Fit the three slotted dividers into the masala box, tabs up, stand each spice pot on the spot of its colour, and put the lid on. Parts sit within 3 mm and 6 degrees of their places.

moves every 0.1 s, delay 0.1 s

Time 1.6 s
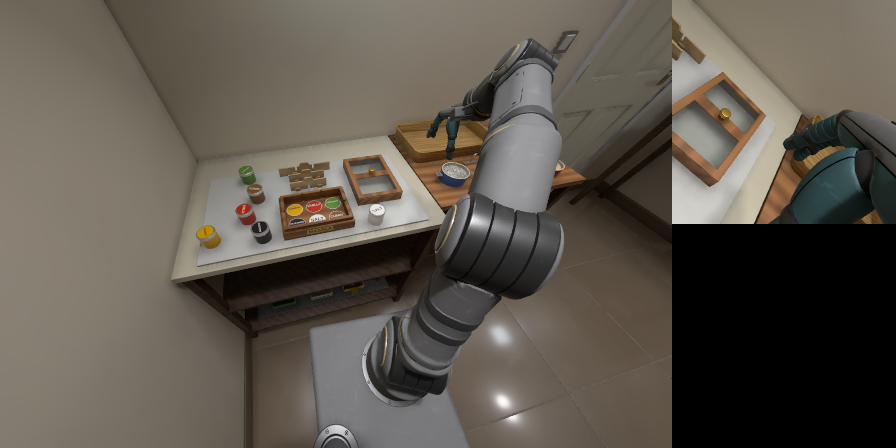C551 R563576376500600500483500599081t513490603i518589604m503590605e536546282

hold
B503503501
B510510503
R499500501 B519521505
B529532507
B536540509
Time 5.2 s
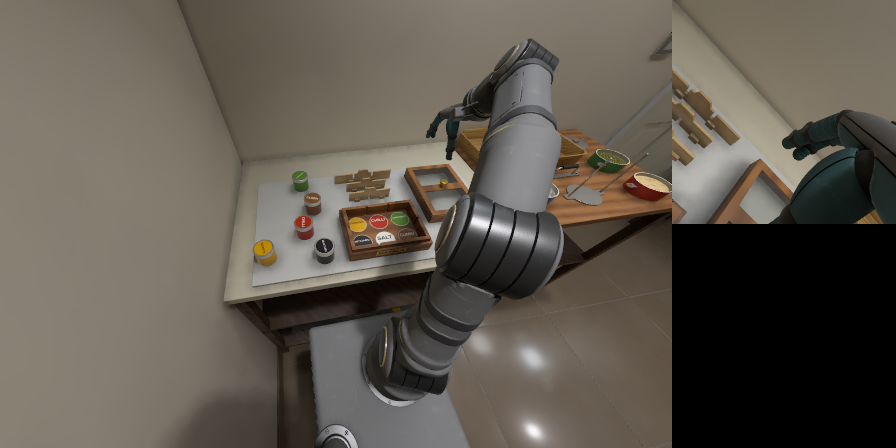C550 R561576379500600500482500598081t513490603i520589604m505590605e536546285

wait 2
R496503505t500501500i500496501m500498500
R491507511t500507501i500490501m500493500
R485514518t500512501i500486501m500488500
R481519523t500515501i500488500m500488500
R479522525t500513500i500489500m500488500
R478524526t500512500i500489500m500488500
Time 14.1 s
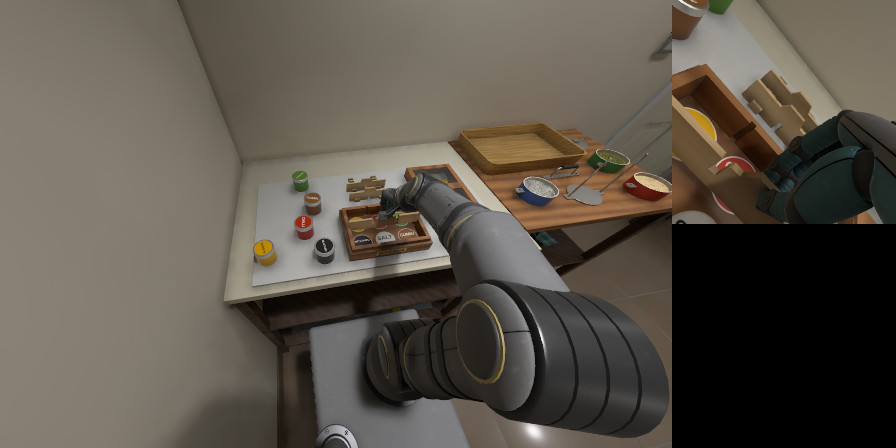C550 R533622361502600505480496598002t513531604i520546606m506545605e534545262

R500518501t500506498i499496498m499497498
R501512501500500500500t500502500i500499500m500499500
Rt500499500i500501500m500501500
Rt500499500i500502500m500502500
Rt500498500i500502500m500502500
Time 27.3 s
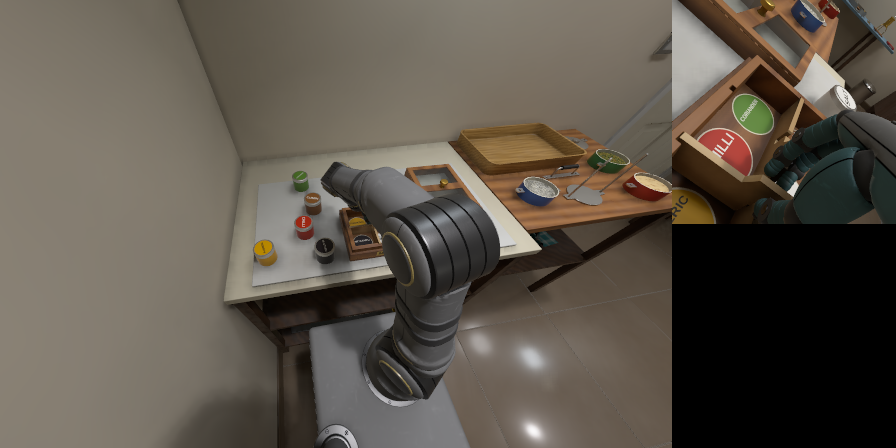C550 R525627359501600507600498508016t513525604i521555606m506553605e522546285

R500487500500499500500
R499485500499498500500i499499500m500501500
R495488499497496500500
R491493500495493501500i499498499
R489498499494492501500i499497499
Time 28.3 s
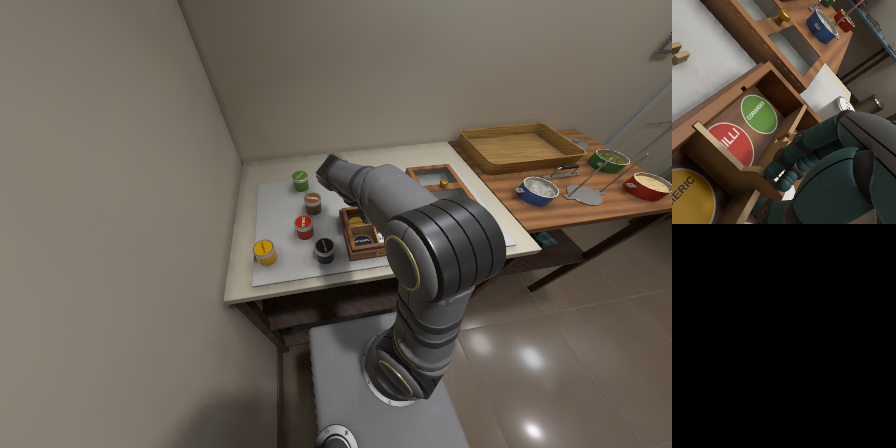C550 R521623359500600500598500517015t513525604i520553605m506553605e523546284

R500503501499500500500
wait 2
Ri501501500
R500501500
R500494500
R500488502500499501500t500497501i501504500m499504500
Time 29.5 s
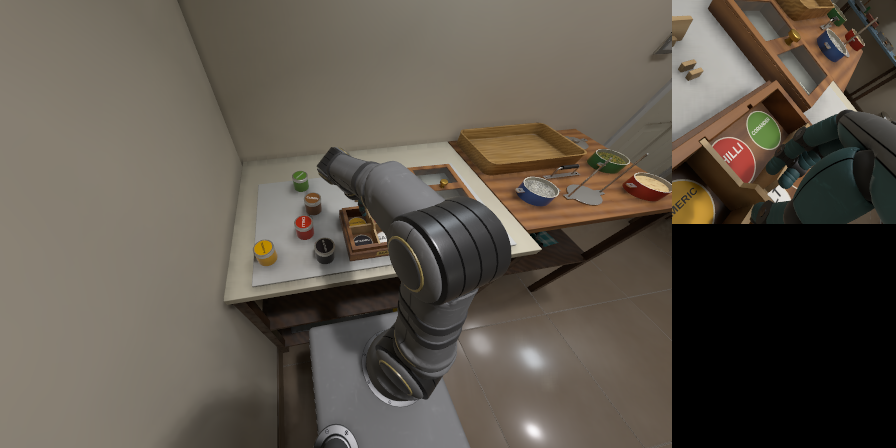C550 R522619364500600499594500534022t512522605i520557605m505557605e524546284

R503501546500461500500
R504502546501460501500
R504502547501460501500
R504503547501459501500
R504503547501459500500
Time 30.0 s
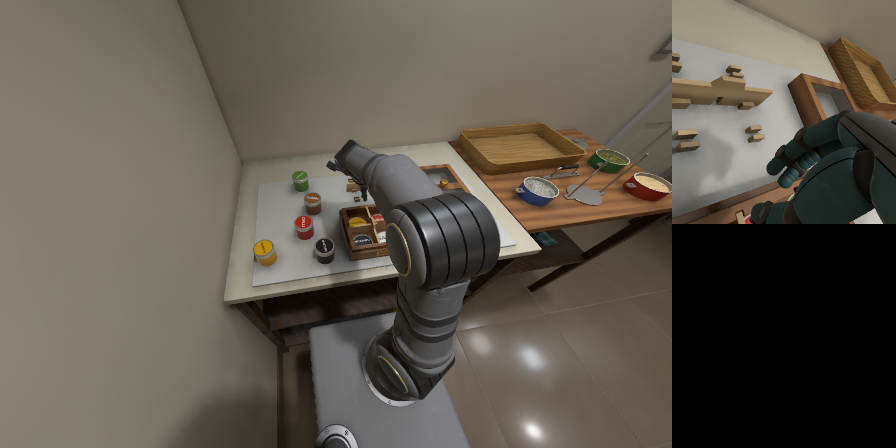C550 R522619383500600499563501578022t512522605i520557605m505557606e523547289

R504504547501460500500
R504504547501460500500
R504505548501460500500
R504506546501461501500
R504507539501467501500
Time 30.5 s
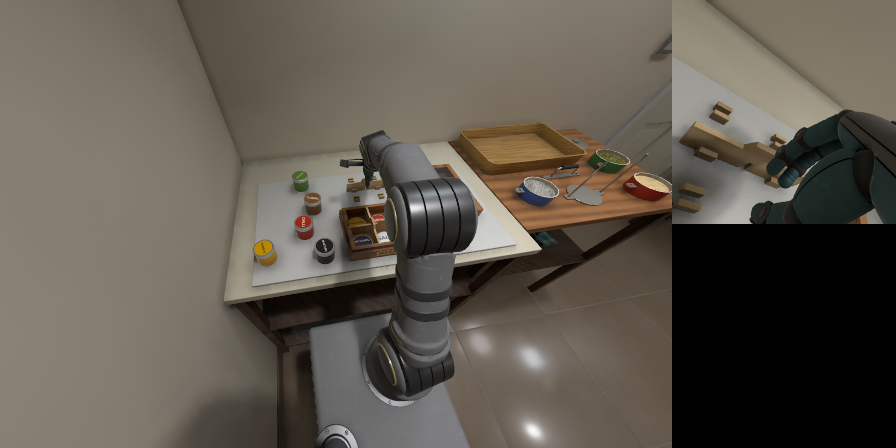C550 R524622403501600499506501600022t512522605i520557605m505557606e527552302

R503507530501475502500
R502505518501485501500
R501503508501492501500
hold
hold
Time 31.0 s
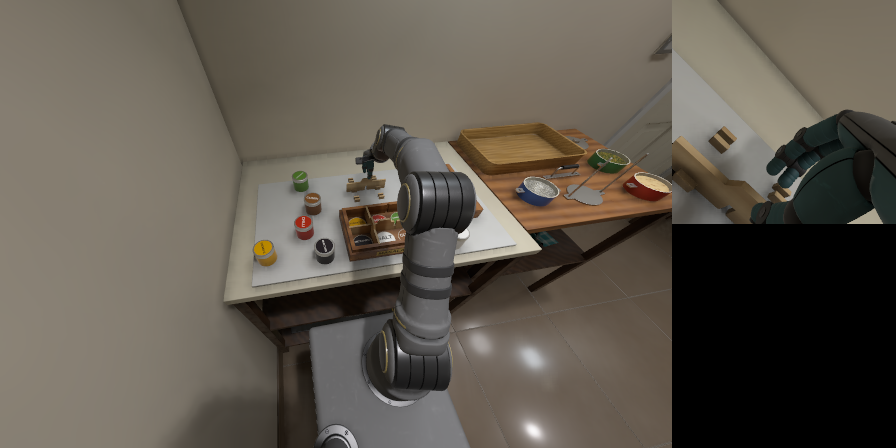C551 R524624411500600500482500598022t512522605i520557605m505557606e532557310

hold
hold
R500506500i500499500
R500511500t500503500i500497500m500497500
R500514500t501506499i500499500m500498499
R500513500t501509498i500497500m500496499
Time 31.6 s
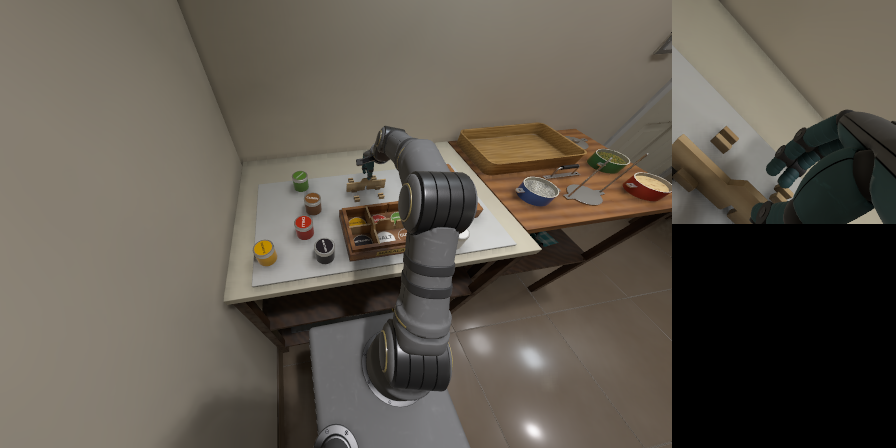C550 R524626411500600500482500598019t512523605i520555605m505555606e533557310

R500511500t500503500i500497500m500497500
R500509500t500503500i500498500m500498500
Rt499499501i500498500
Rt500504500i500495500m500495500
Rt500504500
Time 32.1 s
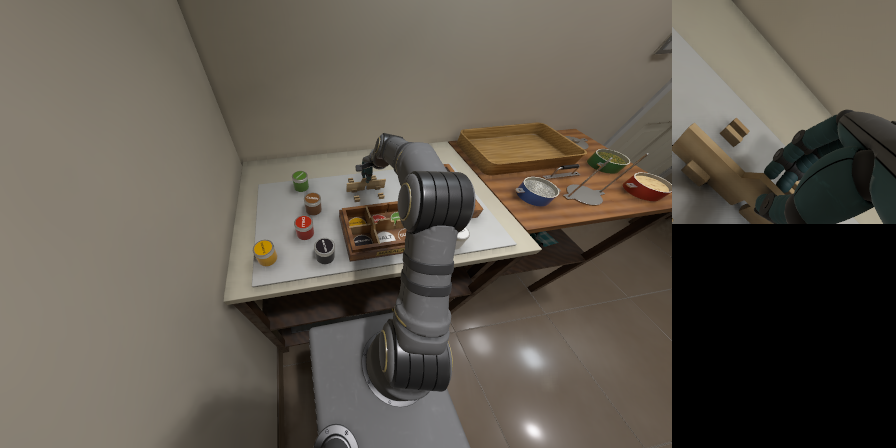C551 R524629411500600500482500598011t513529605i520552605m505552605e533558311

Rt500505500i500495500
Rt500505500i500495500m500495500
Rt500500499m500499500
Rt500504498i500498499m500498499
Rt501509496i499497498m500497498
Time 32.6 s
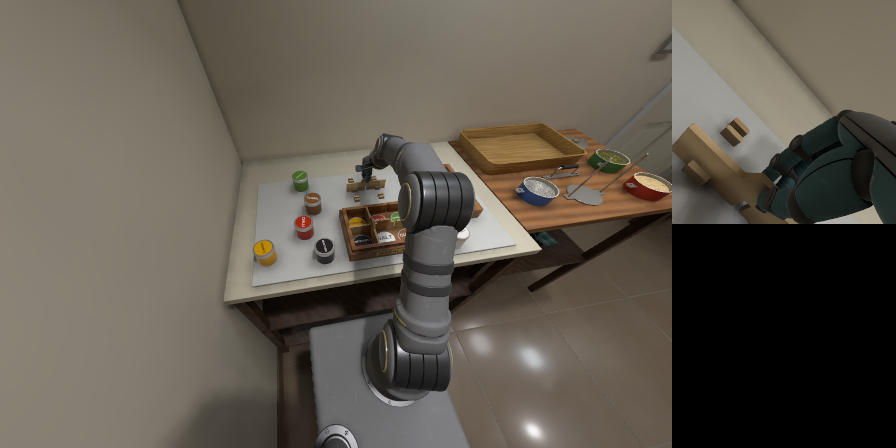C551 R524629411500600500482500598004t513531605i520547606m506547606e533558311

Rt501511496
R500498500t501510497i499496498
R500488500m499496498
R501476499500499500500
R504466491500492500500
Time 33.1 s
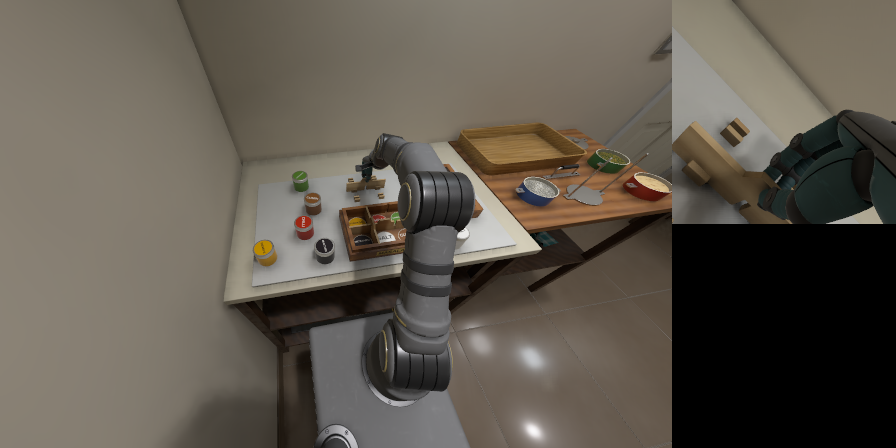C551 R524628411500600500482500598002t513533604i520547605m506547605e533557310

R507463482500484500500
R511467471500474500500
R513473465500468500500
R515480462500464501500
R514485461500463501500
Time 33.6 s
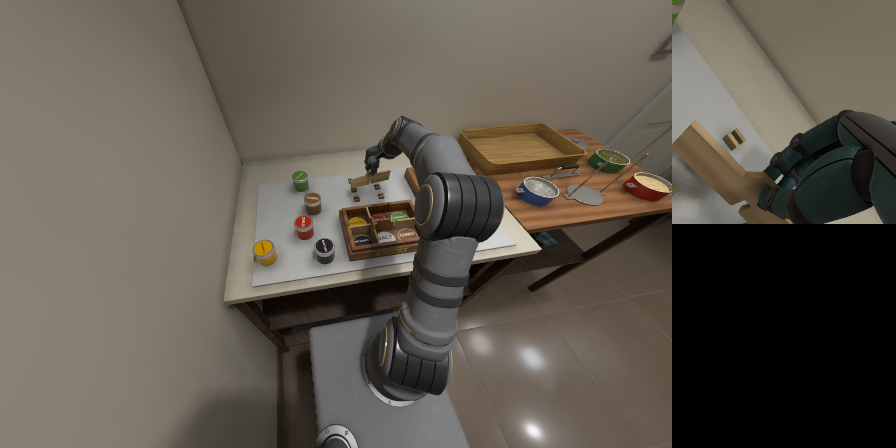C551 R528615402501600500455500590002t513533604i520547605m505547605e539552302

R514488461500463501500
R514490461500463501500
R515492461500463501500
R515493461500463501500
R515495460500463501500
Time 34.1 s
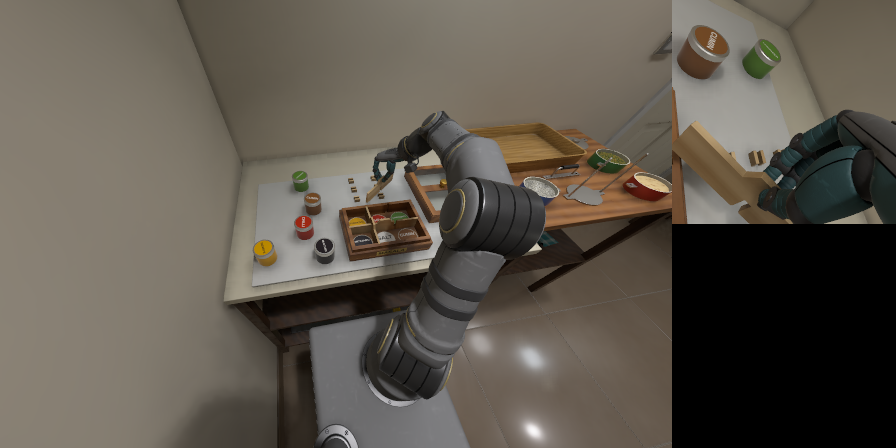C550 R533610386499600501417499556002t513533604i520547605m505547605e544551297

R515496460500462501500
R515498460499462501500
R515500461499463501500
R514504463499465500500
R513509467499469500500
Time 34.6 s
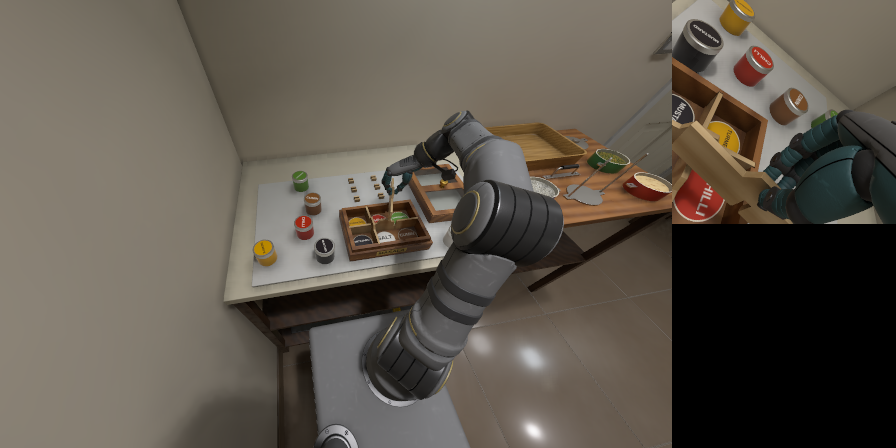C550 R540609368498600501400498502002t513533604i520547605m505547605e547551296

R509514477499478500500
R505517487
R502514495499495500500
hold
hold
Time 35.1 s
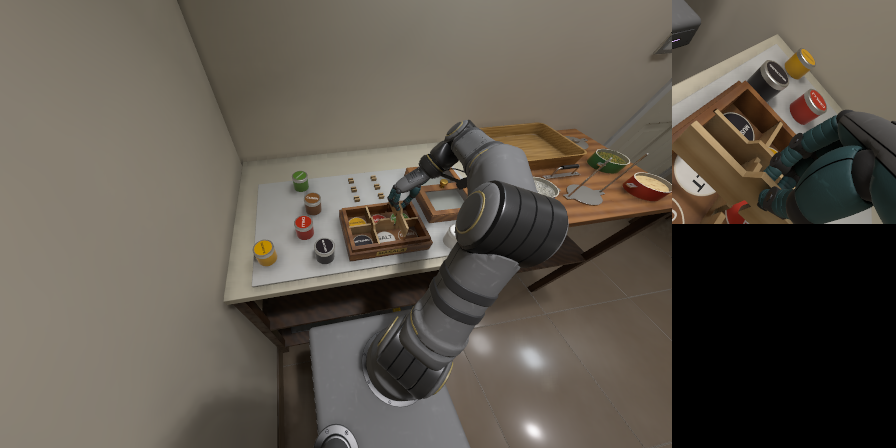C550 R542615362498600500402498482002t513533604i520547605m505547605e548552297

hold
hold
R501501500501499500500
R501502500
R501503500501499501500
hold
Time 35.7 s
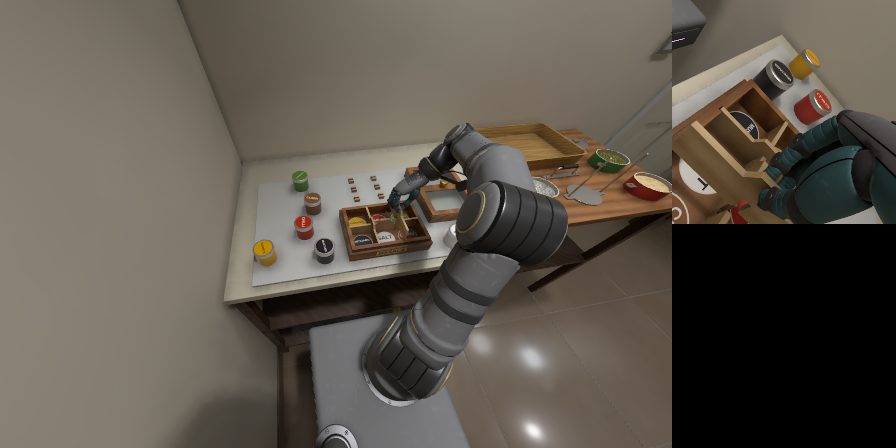C550 R542615362497600501402498481002t513533604i520547605m505547605e549552297

hold
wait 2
R500501500
R500502500
R500503500
R500504500
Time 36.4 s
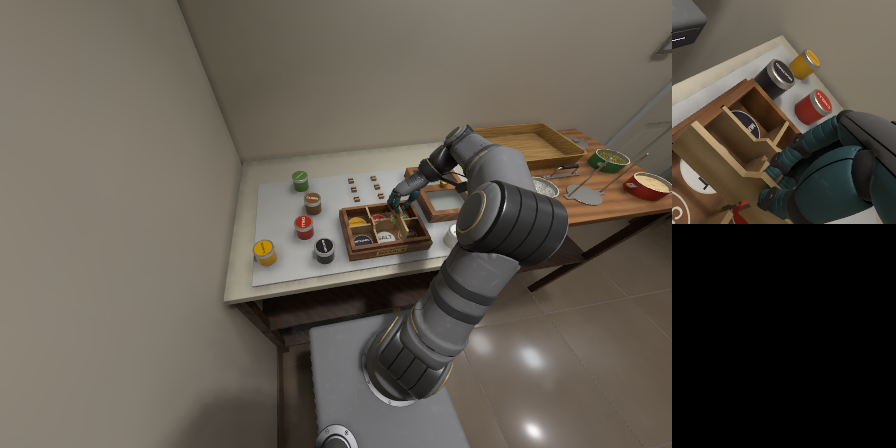C550 R542616362497600501402497481002t513533604i520547605m505547605e549552297

hold
hold
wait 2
R500504501
R500509501
R500513501
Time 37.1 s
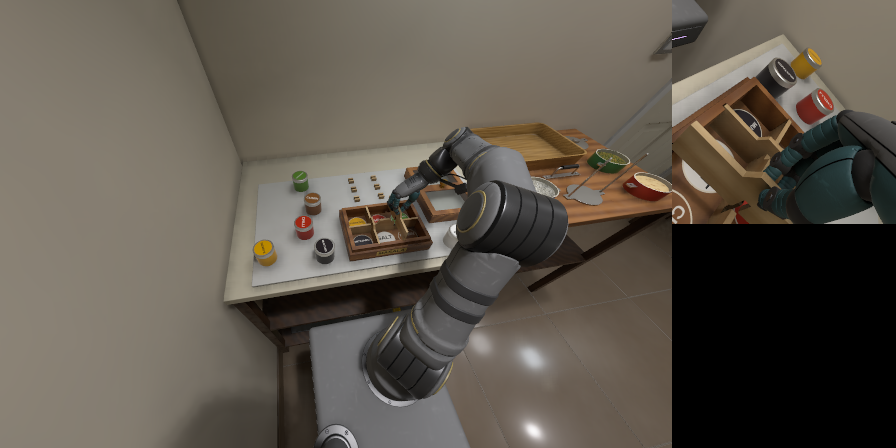C550 R542618362497600501402497481002t513533604i520547605m505547605e549552297

R500515500
R500517500
R500519500
R501518500
R501515501t500506498i499497499m500497499
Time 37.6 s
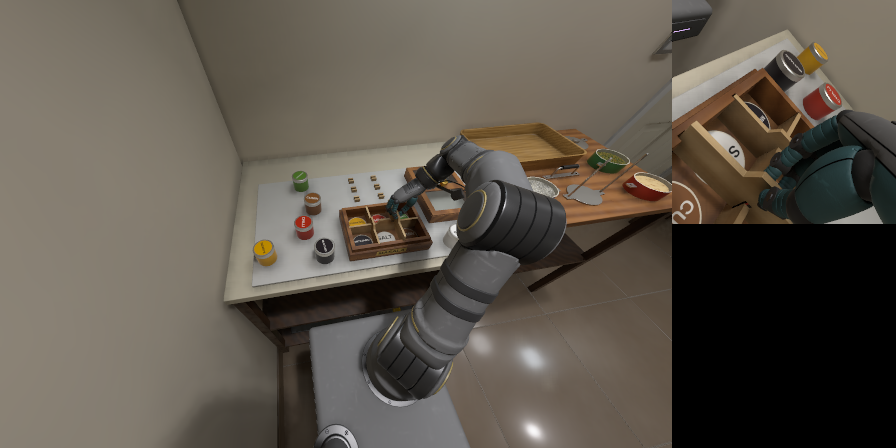C550 R542624362497600501402497481002t513533604i520547605m505547605e550553299

R501510501t500502500i500499500m500499500
Rt500499500i500501500m500501500
Rt500499500i500501500m500502500
Rt500498500i500502500m500503500
Rt500498500i500503500m500504501
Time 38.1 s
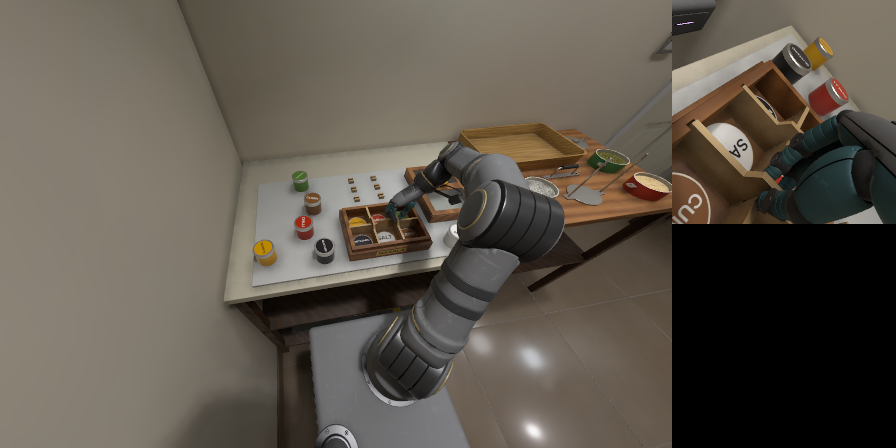C550 R542626363496600501402497481004t513531605i520548605m505547605e551554299

Rt500496500i500504500m500505501
Ri500503500m500505500
Rm500505500
Rt501497500
hold
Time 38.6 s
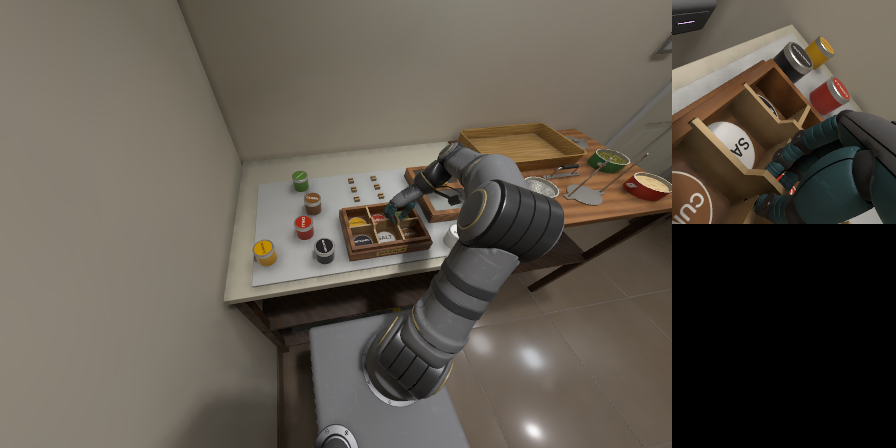C550 R542627362497600501402497481013t513527604i520552605m505554605e551554299

Rt501497500
hold
Rm500499500
Rt500499500
hold
Rt499500500
R500497500t499501500m500499500
R500492500
R501487500
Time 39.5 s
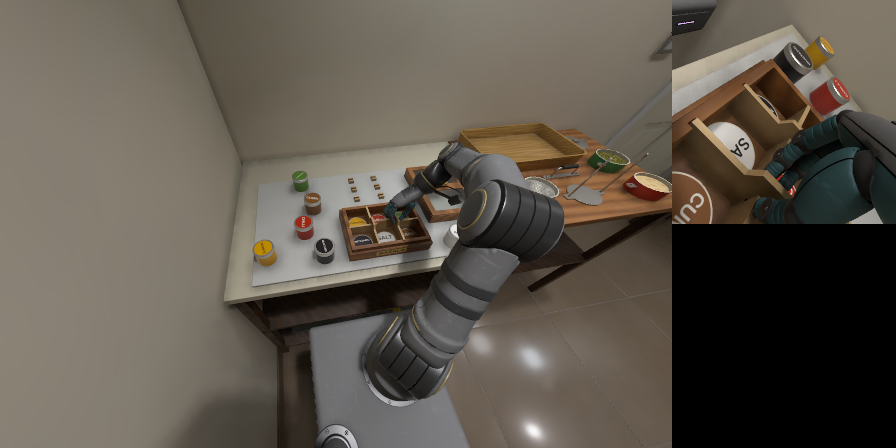C550 R542626362497600501402497481014t513526604i520552605m505553605e550554299

R502484500500500499500t500501500
R505487501500500498500t500499500
R508493502500501497500t500499500
R509499502500501497500
R507504502i500501500
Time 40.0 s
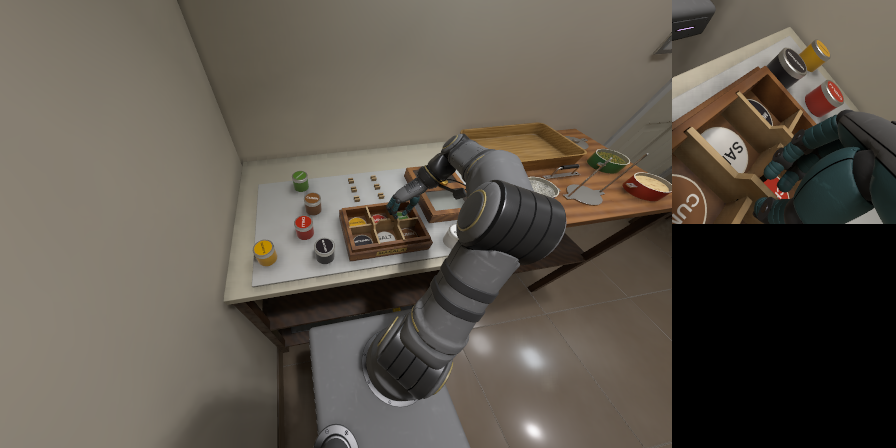C550 R544622363499600501402500482014t513526604i520552605m505553605e550553298

R503505501
R501506501m501500500
R500505501
R500505501
hold
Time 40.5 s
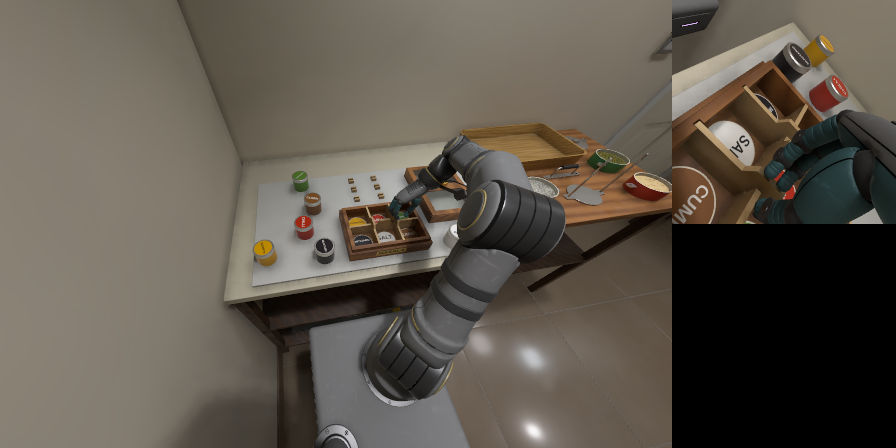C550 R545623363500600501402500482015t513526604i520553605m506553605e550553299

hold
R500498500
R501493500t500496501i500505501m500504501
R503488500500501500500t500491500i500512500m500510500
R506485499500503500500t500486500i500515500m500514500
R514488497500506500500t500483500i500517500m500517500
R521492494500509500500t500481500i500517500m500518500
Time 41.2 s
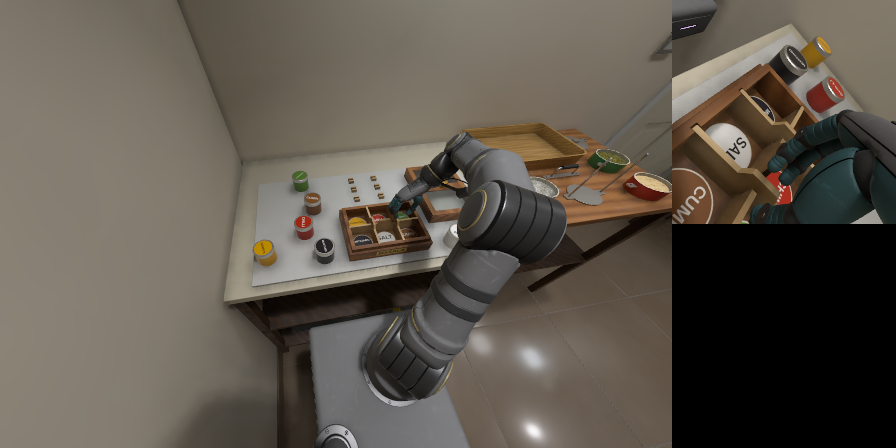C550 R547619362500600501401500485041t512513605i520567605m506566605e550553297

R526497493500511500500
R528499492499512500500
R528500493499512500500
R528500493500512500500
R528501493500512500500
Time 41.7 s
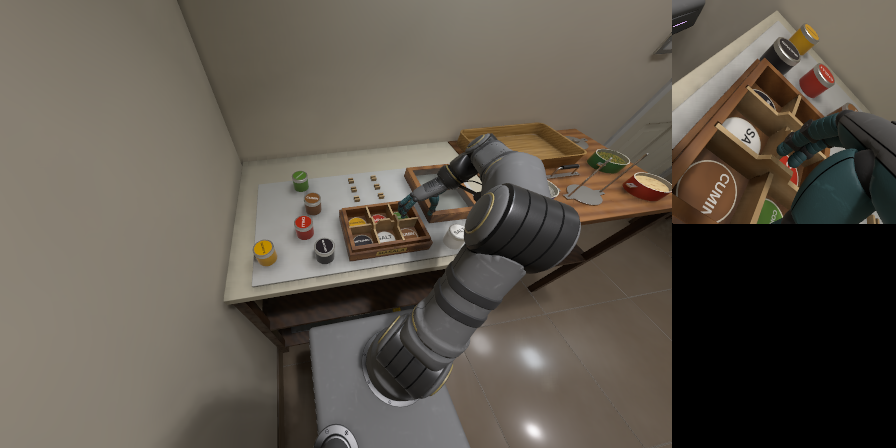C550 R557619360500600500400500499067t512500605i520579605m506579605e551552294

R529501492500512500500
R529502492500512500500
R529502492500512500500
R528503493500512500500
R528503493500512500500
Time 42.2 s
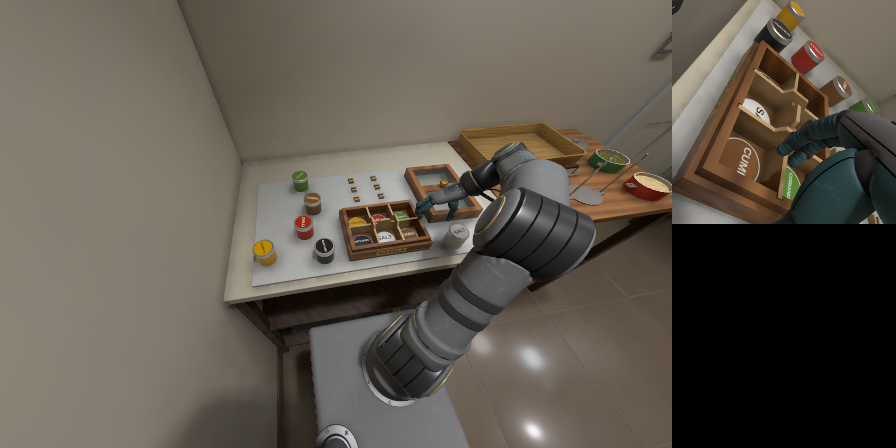C550 R568619356500600500401500516067t512499605i520579605m506579605e554552292

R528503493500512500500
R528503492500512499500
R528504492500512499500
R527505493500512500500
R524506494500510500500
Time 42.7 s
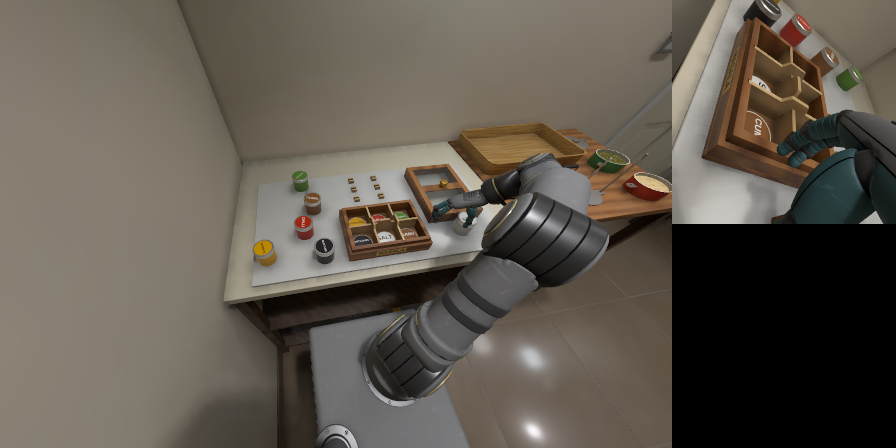C550 R580621353500600500406500533067t512499605i520579605m506579605e556553291

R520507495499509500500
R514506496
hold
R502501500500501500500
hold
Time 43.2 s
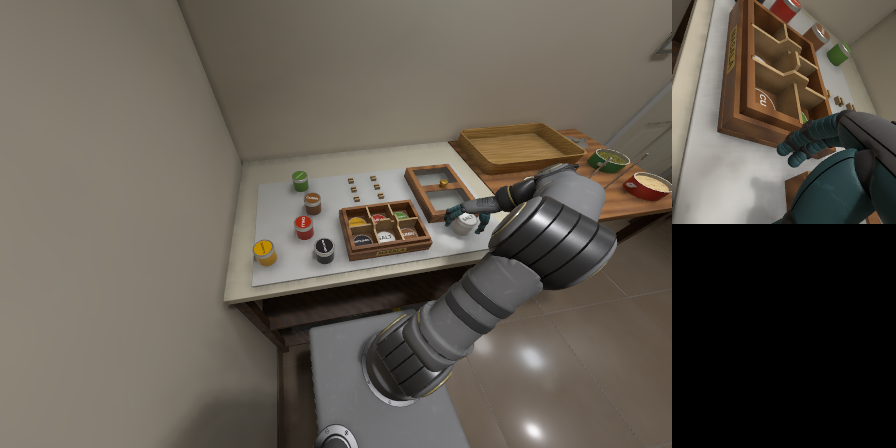C550 R587623352500600500409500542067t512499605i520579605m506579605e559554291

hold
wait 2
R505497506500499500500
R511494513500497500500
R521494524500495500500
R527497532500493500500
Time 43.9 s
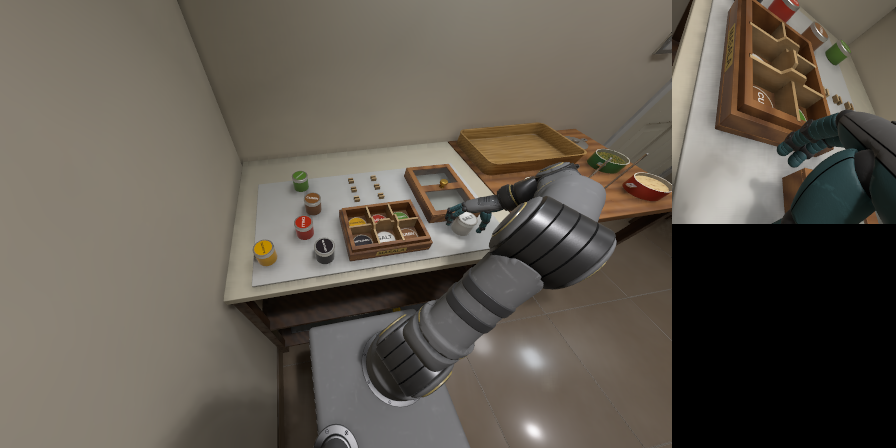C550 R589622354500600500409500541067t512499605i520579605m506579605e562556294

R526502531500494500500
R520506524500495500500
R511505514
R505503507
hold
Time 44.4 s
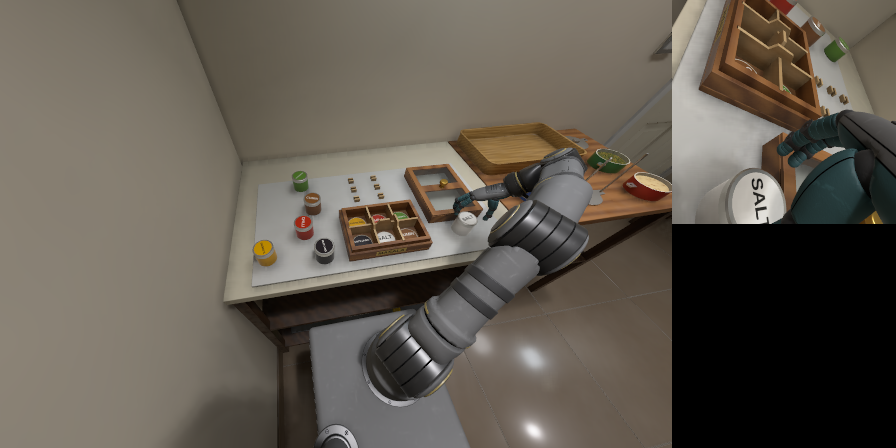C551 R597623364500600500406500534067t512499605i520579605m506579605e569567302

hold
hold
R499506500
R499512499
R499517499500500499500t500505500i500497500m500497500
R500516500t500502500i500498500m500498500
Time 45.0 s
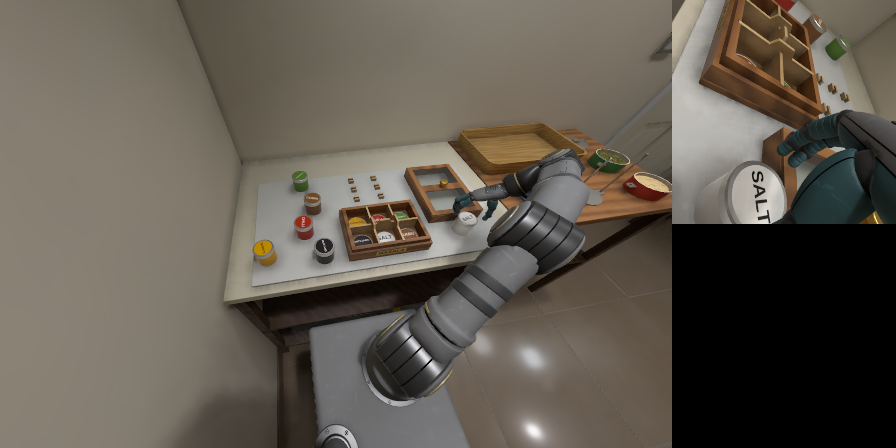C550 R597626364500600500406500534066t512500605i520579605m506579605e570567302

R500511500t500505500i500495500m500495500
Rt500505500i500495500m500495500
Ri500495500m500495500
Rt500504500i500495500m500495500
Rt500504500i500495500m500495500
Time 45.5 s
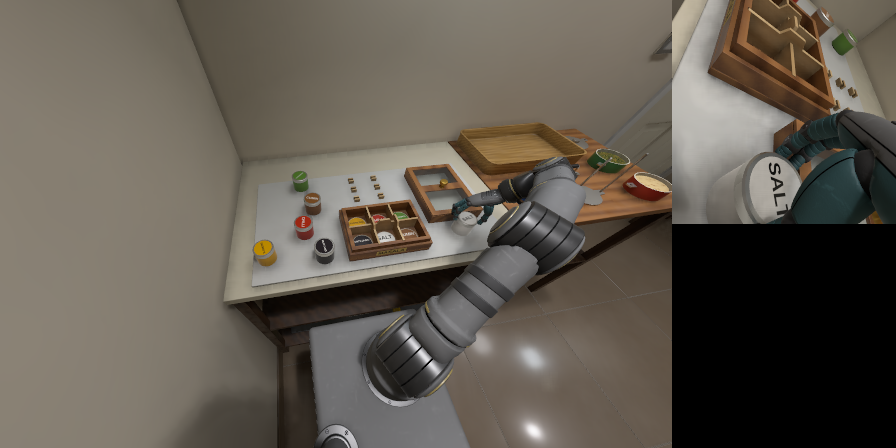C550 R597629364501600500406501534053t513506605i520571605m506572605e570567302

Rt500499500i500499500m499500500
Rt500507500i500498500m500498500
Rt501514499i499495500m500495499
Rt501519499i499493500m500492499
Rt501517499i499492500
R499492500t501517498i499490499m500490498
R496484500
R485472498500497500500
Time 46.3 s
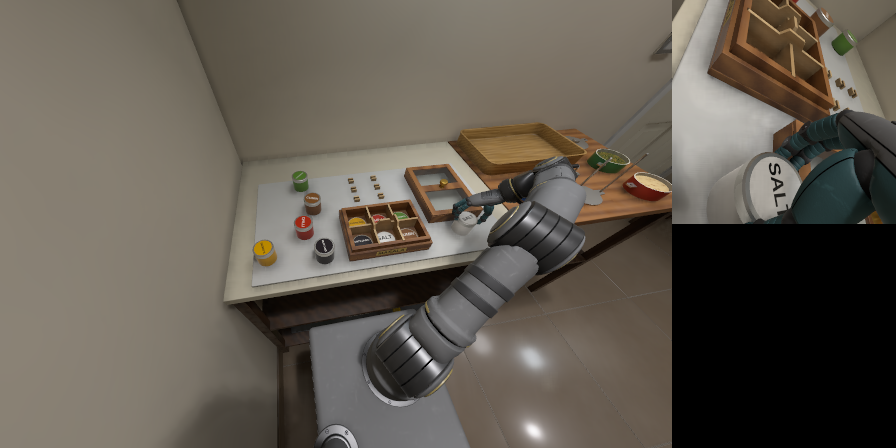C550 R597627364501600500406501534050t513508605i520570605m506571605e569567302

R471465495500493500500m500491499
R456465492500489500500
R445469490500487500500
R439476489500485500500
R436481488500485501500
